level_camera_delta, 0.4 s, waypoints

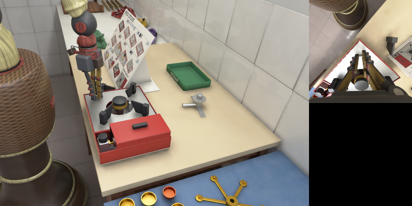R -204 552 808, 5 100 -2, 41 0 91, 12. Base. Camera 632, 3 58 81, 100 -5 0

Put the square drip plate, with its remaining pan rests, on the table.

R504436498500500500488 B500500500
